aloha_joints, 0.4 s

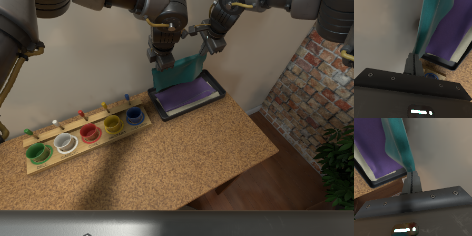R joints 103 10 -117 63 -51 10 32, 734 -105 1011, 37 20 -91, 80 42 42, 2. L joints 112 -5 -126 77 -65 6 108, 647 69 1010, 38 18 -91, -81 -41 -42, 2. Torso joints 756. Base. Head 0 56. Camera 121 0 1440, 56 0 -83, 0 -100 0
[1.949, -0.093, -2.204, 1.349, -1.134, 0.097, 1.890, 0.02, 1.801, 0.177, -2.037, 1.104, -0.891, 0.177, 0.564, 0.02, 0.756, 0.000, 0.000, 0.000, 0.001, 0.978]

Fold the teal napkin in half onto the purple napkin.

[1.949, -0.093, -2.205, 1.349, -1.138, 0.099, 1.891, 0.01, 1.801, 0.177, -2.038, 1.103, -0.893, 0.171, 0.567, 0.00, 0.756, 0.000, 0.000, -0.001, 0.002, 0.978]
